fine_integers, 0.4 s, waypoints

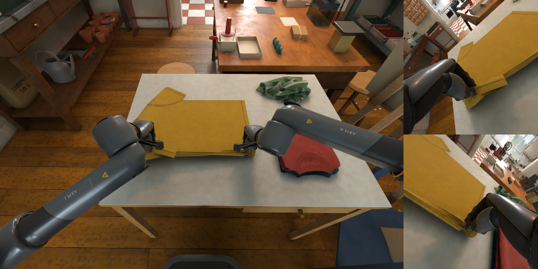R 522 -166 781, -1 0 -100, 100 -1 -1, 0, tips 15 39 124, 24 52 125, 6 53 126, -13 48 121. L 492 169 839, 0 1 -100, -100 1 0, 0, tips 16 -39 124, 24 -51 125, 6 -52 125, -13 -48 121. Base. Head 0 52. Camera 148 0 1354, 60 0 -80, 0 -100 0
52191,-16606,78086,-22288,-22017,36,0,1466,3912,12449,2392,5225,12546,560,5337,12555,-1266,4799,12054,49202,16898,83938,-22119,22280,134,0,1555,-3880,12411,2380,-5088,12503,560,-5159,12508,-1265,-4807,12134,0,0,0,-10,9061

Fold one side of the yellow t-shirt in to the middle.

53424,-16606,78649,-22205,-22216,4,0,2115,7440,10787,2203,3150,11574,560,4113,11939,-1218,4795,12053,53832,16858,85218,-22217,22214,2,0,2083,-7299,10759,2174,-3022,11479,560,-4108,11903,-1219,-4805,12133,0,0,-8,11,9059
